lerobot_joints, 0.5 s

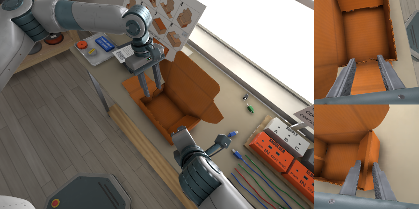R joints 118 36 -117 124 -112 46 109, 610 -62 66, 49 38 -79, -4 -89 -45, 27. L joints 98 39 -87 93 107 -81 -38, 643 145 77, 1 -34 -94, -100 4 -3, 50. Torso joints 605. Base. Camera 389 -88 601, 37 29 -88, 74 -67 9
{"right_j1.pos": 117.7, "right_j2.pos": 36.3, "right_j3.pos": -116.6, "right_j4.pos": 124.4, "right_j5.pos": -111.9, "right_j6.pos": 46.1, "right_j7.pos": 109.2, "right_grip.pos": 21, "left_j1.pos": 97.9, "left_j2.pos": 39.3, "left_j3.pos": -86.6, "left_j4.pos": 93.4, "left_j5.pos": 107.3, "left_j6.pos": -81.3, "left_j7.pos": -37.7, "left_grip.pos": 39, "t1.pos": 605.4, "forward.pos": 0.0, "left.pos": 0.0, "turn_left.pos": 0.0}

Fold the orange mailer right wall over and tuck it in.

{"right_j1.pos": 112.1, "right_j2.pos": 21.8, "right_j3.pos": -111.6, "right_j4.pos": 120.3, "right_j5.pos": -113.0, "right_j6.pos": 74.8, "right_j7.pos": 105.7, "right_grip.pos": 20, "left_j1.pos": 97.4, "left_j2.pos": 39.0, "left_j3.pos": -87.0, "left_j4.pos": 93.2, "left_j5.pos": 107.0, "left_j6.pos": -81.3, "left_j7.pos": -37.7, "left_grip.pos": 40, "t1.pos": 604.3, "forward.pos": 0.0, "left.pos": 0.2, "turn_left.pos": 0.0}
